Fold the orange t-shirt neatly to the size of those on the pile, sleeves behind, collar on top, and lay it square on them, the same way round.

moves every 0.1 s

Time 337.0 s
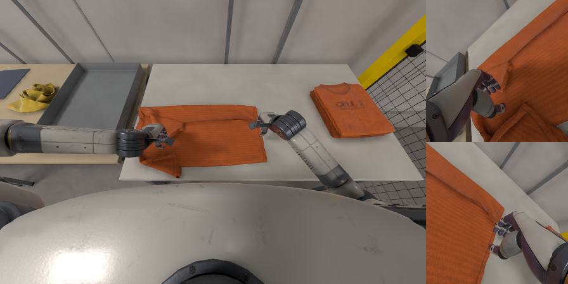C563 R553643335500600501500499600030t515524625i521569625m504570625r487570622l473572609e606617250 L444641320500600501500501400035t515478624i521428625m504428625r487428622l472426609e368560280 E500563

R500494488502500500500 L502494498502500500500
R500495490502500500500 L502495498502500500500
R500497494 L502497499
hold
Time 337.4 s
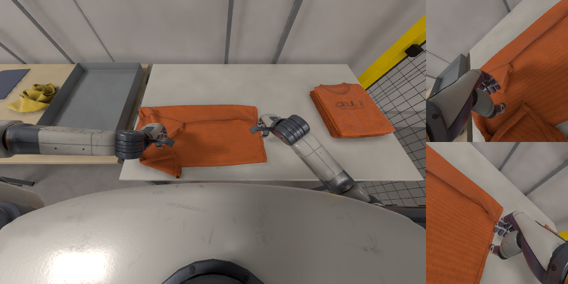C563 R553641332500600503500497600030t515524625i521569625m504570625r487570622l473572609e608616247 L444639320500600503500503400035t515478624i521428625m504428625r487428622l472426609e368560279 E500563

hold
hold
hold
R500501494 L501502497
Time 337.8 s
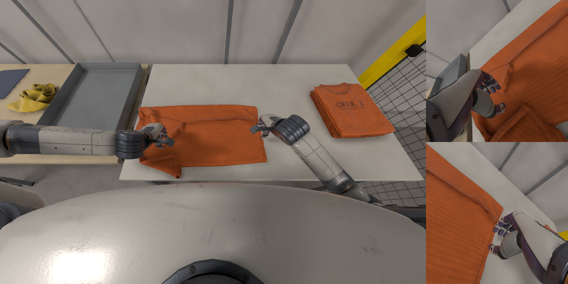C563 R553641331500600503500497600030t515524625i521569625m504570625r487570622l473572609e608616247 L444640320500600503500503400035t515478624i521428625m504428625r487428622l472426609e368560279 E500563

R500501489 L502504494499500500500
R500502484 L503506491498500500500
R500503482 L504507490498500500500
R500505479 L504508489498500500500
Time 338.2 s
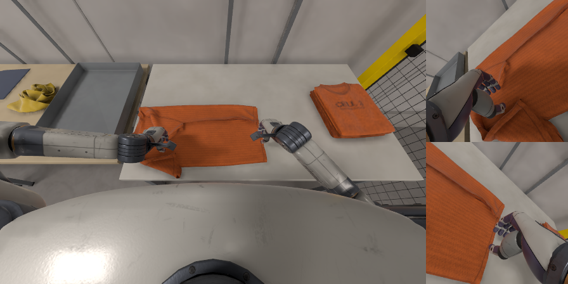C563 R553642325500600503500497600030t515524625i521569625m504570625r487570622l473572609e610615242 L446642316500600500500500400035t515478624i521428625m504428625r487428622l472426609e369562280 E500563

R500506479 L504509489498500500500
R500507479 L504510489498500500500
R499508479 L504512489498500500500e505505507
R500511480 L504513491497500500500
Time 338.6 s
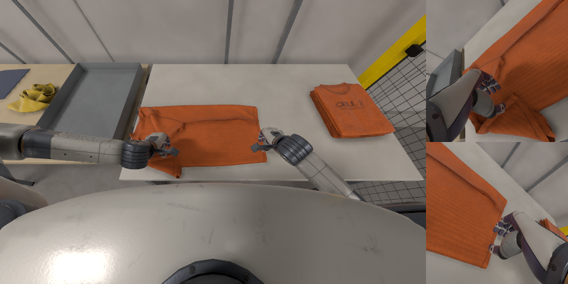C563 R553645316500600503500497600030t515524625i521569625m504570625r487570622l473572609e612614234 L447647312500600498500498400035t515478624i521428625m504428625r487428622l472426609e370564282 E500563

R500513482 L503514493
R500515485 L502514495498500500500
R500516488 L501514497498500500500
R501518491 L501514499497500500500
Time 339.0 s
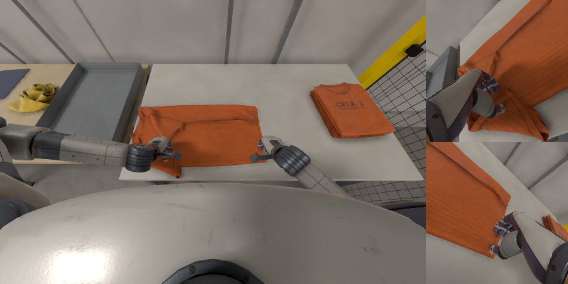C563 R553651310500600503500497600030t515524625i521569625m504570625r487570622l473572609e612612227 L448652310500600494500494400035t515478624i521428625m504428625r487428622l472426609e372567284 E500563

R501517493500500501500 L501513500
R500515495 L500511500499500500500
R500512496 L500510500499500500500
R500507498 L500506500
